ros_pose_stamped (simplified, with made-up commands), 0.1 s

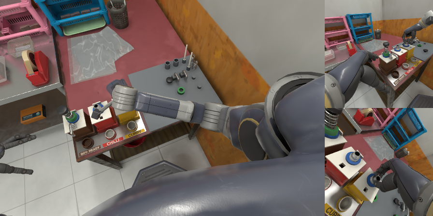R 473 24 160, 11 -8 -99, 96 27 9, 13, tips 15 32 124, 24 59 125, 6 60 125, -10 43 56, -22 42 51. L 350 374 191, 4 -61 -79, -92 28 -26, 96, tips 15 12 123, 21 -106 124, 4 -106 125, -13 -107 122, -28 -104 102. Base. Head -22 64. Camera 91 -21 764, 40 -16 -90, -37 -93 0
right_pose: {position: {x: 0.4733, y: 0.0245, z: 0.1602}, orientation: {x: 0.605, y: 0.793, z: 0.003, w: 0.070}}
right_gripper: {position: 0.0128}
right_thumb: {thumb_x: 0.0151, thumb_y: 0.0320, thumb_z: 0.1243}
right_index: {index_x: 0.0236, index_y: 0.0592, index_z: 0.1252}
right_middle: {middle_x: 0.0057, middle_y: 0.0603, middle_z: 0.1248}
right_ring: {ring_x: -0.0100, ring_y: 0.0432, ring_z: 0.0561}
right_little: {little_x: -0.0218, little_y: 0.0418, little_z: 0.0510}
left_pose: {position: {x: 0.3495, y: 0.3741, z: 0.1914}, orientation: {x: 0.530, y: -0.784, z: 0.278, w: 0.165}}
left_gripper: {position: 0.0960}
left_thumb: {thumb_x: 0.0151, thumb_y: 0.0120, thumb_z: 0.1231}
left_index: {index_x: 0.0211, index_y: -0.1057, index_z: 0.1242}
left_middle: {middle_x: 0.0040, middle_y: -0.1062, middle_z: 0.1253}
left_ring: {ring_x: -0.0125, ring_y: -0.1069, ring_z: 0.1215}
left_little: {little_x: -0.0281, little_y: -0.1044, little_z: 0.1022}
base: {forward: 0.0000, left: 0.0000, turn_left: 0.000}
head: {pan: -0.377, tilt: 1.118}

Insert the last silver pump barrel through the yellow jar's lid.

right_pose: {position: {x: 0.4731, y: 0.0247, z: 0.1612}, orientation: {x: 0.605, y: 0.793, z: 0.003, w: 0.070}}
right_gripper: {position: 0.0004}
right_thumb: {thumb_x: 0.0152, thumb_y: 0.0345, thumb_z: 0.1238}
right_index: {index_x: 0.0231, index_y: 0.0572, index_z: 0.1248}
right_middle: {middle_x: 0.0057, middle_y: 0.0588, middle_z: 0.1243}
right_ring: {ring_x: -0.0102, ring_y: 0.0427, ring_z: 0.0557}
right_little: {little_x: -0.0214, little_y: 0.0416, little_z: 0.0513}
left_pose: {position: {x: 0.3494, y: 0.3740, z: 0.1915}, orientation: {x: 0.530, y: -0.784, z: 0.278, w: 0.164}}
base: {forward: 0.0000, left: 0.0002, turn_left: 0.000}
